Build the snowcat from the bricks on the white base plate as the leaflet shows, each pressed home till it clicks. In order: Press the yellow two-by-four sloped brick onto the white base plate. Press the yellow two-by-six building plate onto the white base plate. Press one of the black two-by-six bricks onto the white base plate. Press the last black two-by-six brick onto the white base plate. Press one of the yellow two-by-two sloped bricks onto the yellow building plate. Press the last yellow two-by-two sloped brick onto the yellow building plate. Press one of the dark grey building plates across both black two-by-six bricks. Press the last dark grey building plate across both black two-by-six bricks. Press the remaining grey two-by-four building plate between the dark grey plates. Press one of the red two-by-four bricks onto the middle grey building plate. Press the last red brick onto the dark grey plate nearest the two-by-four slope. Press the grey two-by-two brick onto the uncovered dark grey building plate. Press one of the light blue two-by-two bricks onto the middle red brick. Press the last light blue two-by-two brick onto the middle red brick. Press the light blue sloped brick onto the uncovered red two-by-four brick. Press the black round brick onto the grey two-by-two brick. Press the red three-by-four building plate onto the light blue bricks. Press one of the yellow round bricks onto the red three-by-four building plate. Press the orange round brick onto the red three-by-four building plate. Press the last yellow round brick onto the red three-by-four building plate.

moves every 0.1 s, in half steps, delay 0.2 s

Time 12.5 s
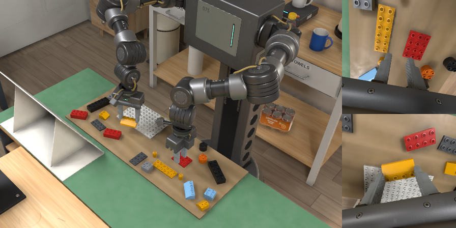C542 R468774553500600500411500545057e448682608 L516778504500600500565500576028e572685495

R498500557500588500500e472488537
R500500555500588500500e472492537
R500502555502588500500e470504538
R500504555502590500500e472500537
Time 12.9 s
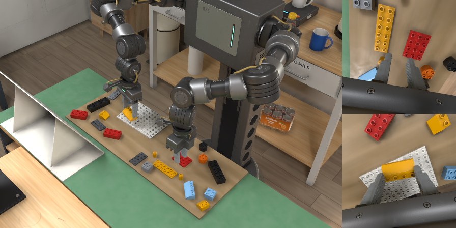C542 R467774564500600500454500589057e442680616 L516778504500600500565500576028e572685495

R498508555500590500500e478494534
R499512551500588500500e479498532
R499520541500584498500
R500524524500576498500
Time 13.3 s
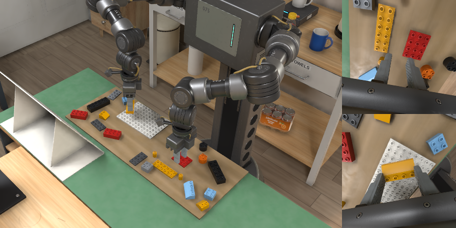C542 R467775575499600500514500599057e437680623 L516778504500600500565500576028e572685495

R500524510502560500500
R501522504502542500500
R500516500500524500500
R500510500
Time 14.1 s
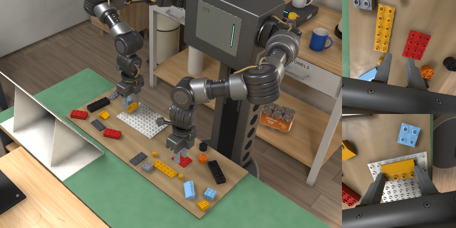C542 R467781580500600500564500577057e434687625 L516778504500600500565500576028e572685495

R496502501
R492504503
R492506503500502500500
R498506500
R500506500
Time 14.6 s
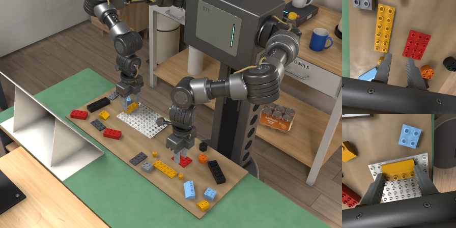C542 R466782580500600500564500577057e434687625 L516778504500600500565500576028e572685495

R502506500
R500508502
R500510502
R500512502
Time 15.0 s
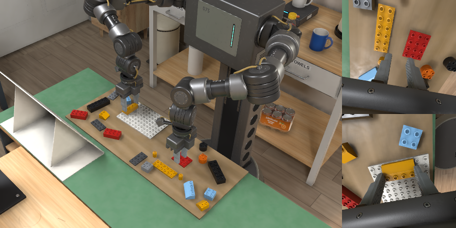C542 R466783580500600500565500576057e434688625 L516778504500600500565500576028e572685495

hold
hold
R500516502
R500522502
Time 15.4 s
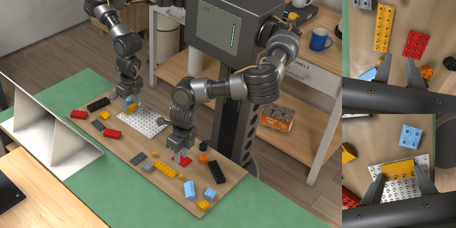C542 R466783580500600500565500576057e434688625 L516778504500600500565500576028e572685495

R500528502
R498528502500500498500
R498530502497500496500
R500528502497500496500
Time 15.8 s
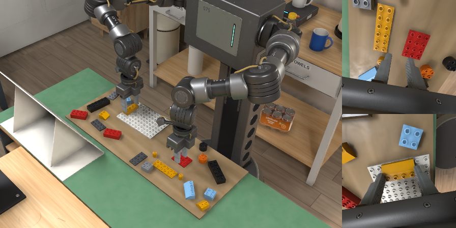C542 R466784580500600499565500576057e434689625 L517777504500600500565500576028e572685495

R500528502497500494500
R500528500497500494500
hold
R500526500
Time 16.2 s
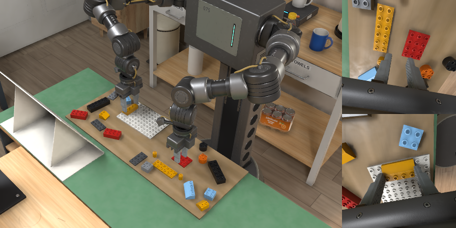C542 R466784580503600497565500576057e432690628 L517777504500600500565500576028e572685495

R500514500503500504500
R500502502507500507500
R500498502
hold
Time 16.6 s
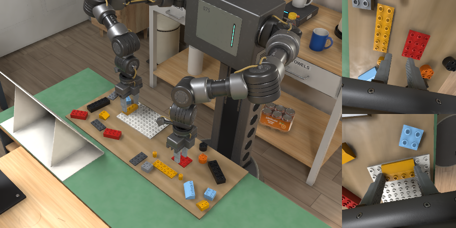C542 R466784580501600499565500576057e433689626 L516778504500600500565500576028e572685495

hold
hold
hold
R500500498500500500510
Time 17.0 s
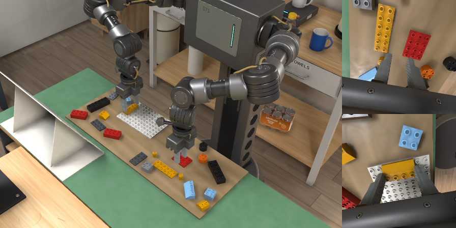C542 R466784580500600500565500576057e434689625 L516777504500600500565500576028e572685495

R500500498500500500505
hold
hold
hold
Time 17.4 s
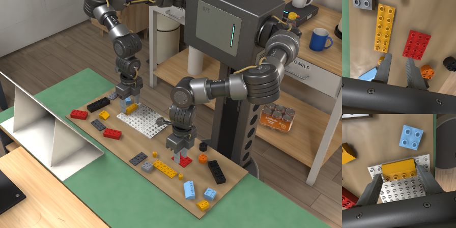C542 R466784580500600500565500576062e434689625 L516778504500600500565500576028e572685495

R500490500 L492500499
R500474500e501474504 L477498498500498500500
R488462502500488500500 L461502497
R469460508500470500500 L449508497
R441470512500450500500 L449516497
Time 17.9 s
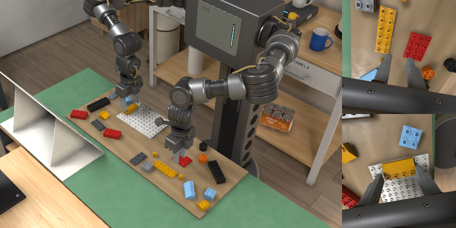C542 R466780580500600500564500577062e434685626 L513777504500600500565500576028e568685497

R419484514500432500468 L457516497500498500500
R407496516500420500500 L471516497
R405502517500416500500e485486541 L486512499
R413506515500414500500 L496508499
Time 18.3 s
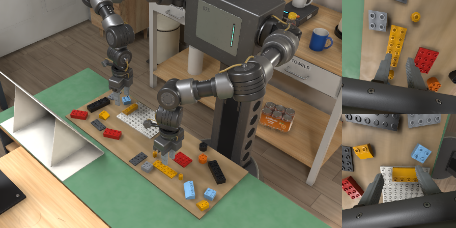C542 R453775582500600500530500595062e430681635 L504780503500600500564499577028e560688501

R425508513500414502500
R443512510498418502500
R459516507498424500500
R472516505500436500500
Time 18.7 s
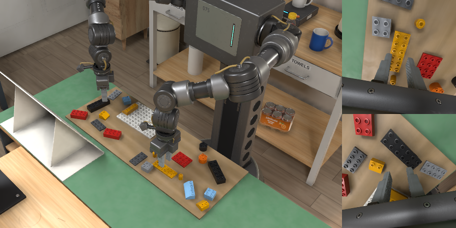C542 R436776585500600500472500596030e429679640 L503782503500600500564500577028e559689501

R486514502500450500500
R496508501500470502500
hold
R500500500
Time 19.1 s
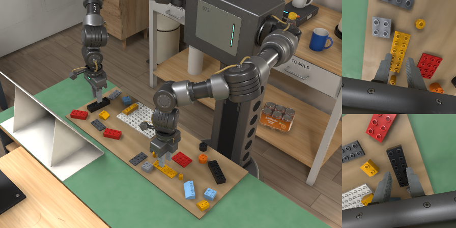C542 R431779586500600500436500577030e428680640 L503782503500600500564500577028e559689501

R500500500500500500500e502494500
Re502494500
hold
L500502500
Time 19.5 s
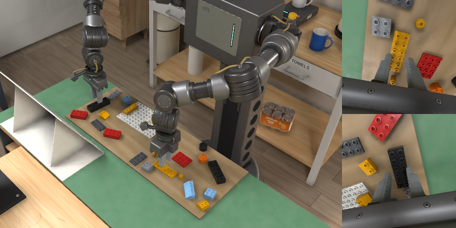C542 R431780586500600500434499575030e429679639 L503782503500600500564500577028e559689501

L499506496500502500500
L499514494500504500500
L499522496
L498530498
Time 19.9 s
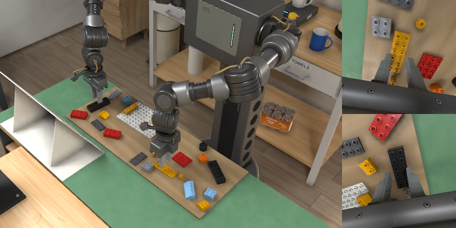C542 R431780586500600500434499575030e429679639 L503782502500600500565500576028e559690501

L498528500
L500522500
hold
hold
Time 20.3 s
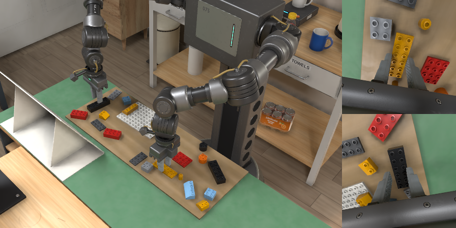C542 R431780586500600500434499575030e429679639 L502788502500600500565500576028e558693502

L502502500500500500471
hold
hold
hold
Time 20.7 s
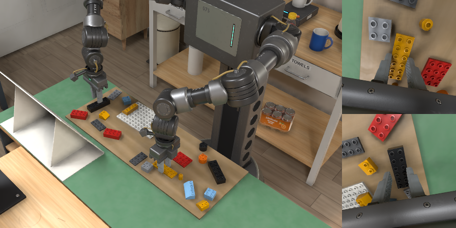C542 R431780586500600500434499575030e429679639 L502788502500600500565500576025e558693502

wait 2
L500482500
L501460504500498500500
L498444523500484500500
L495446550500466500500
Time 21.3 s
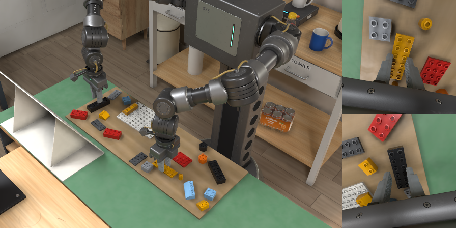C542 R431780586500600501434499575030e429679639 L502785502500600500565500576025e558691501

L490462583500446500500e484468515
L487482608500430500500e464472529
L485496621500424498500e455482534
L484500625502422500500e452498537
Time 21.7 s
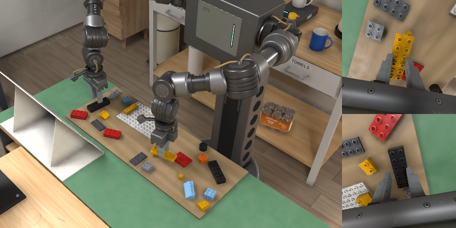C542 R431780586500600500434499575030e429679639 L501777516500600500536500593025e556685504

L485502622502422500500e447498544
L487504620502422500500e447500546
L489508608500422500500e448502548
L489514589500422500500e455504545
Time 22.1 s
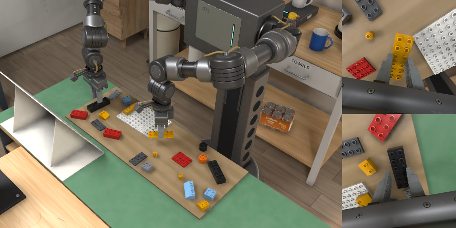C542 R431780586500600501434499575030e429679639 L497777541500600500483500599025e545684513

L492524558500426500500
L497530529500432500500
L500528512502446500500
L500520502500462500500
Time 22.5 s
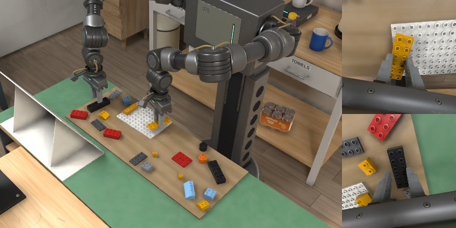C542 R431780586500600500434500575030e429679639 L496782555500600500436500577025e538688519

L500510500500480500500
hold
hold
hold
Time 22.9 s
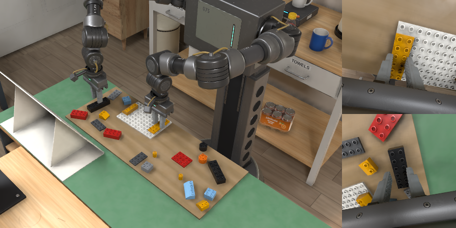C542 R431780586500600500434499575030e429679639 L496784555500600500424500565025e538691519

hold
L500502498
L497502496500498500500
L498504498
L500506498
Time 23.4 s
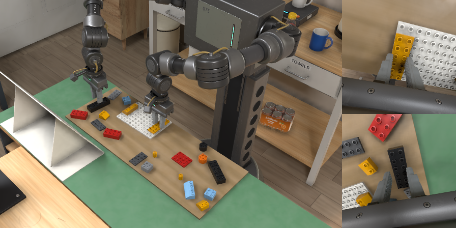C542 R431780586500600500434499575030e429679639 L496785555500600500424500565025e538691519

L500506500
L500506500
L500508500
L502512500
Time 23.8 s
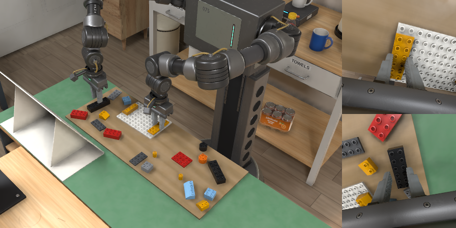C542 R431780586500600500434499575030e429679639 L495786554500600500423500564025e538692519

hold
L502512500500500500500
hold
hold
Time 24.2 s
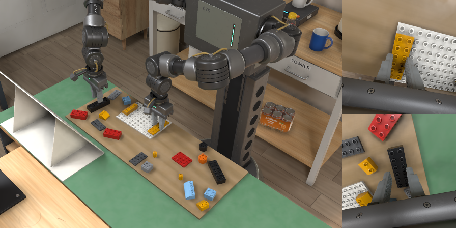C542 R431780586500600500434499575030e429679639 L495786554500600500424500564025e538692519

L502518500
L502526500
L502532500
L502538500
L502536500
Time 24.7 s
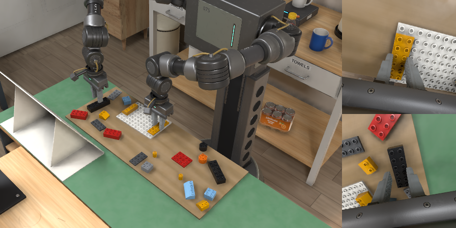C542 R431779587499600500434499575030e429679639 L495787554499600499424500564025e538693519

L502532500
L502516500
L502502500
L502498500
hold
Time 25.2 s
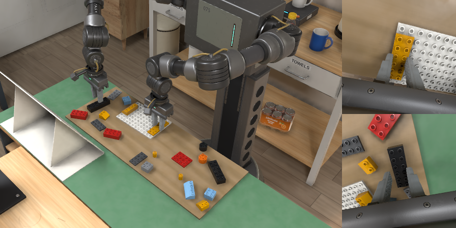C542 R431780586500600500434499575030e429680639 L495787554499600499424500564025e538693519

hold
hold
hold
R500502500 L498500500500500500510
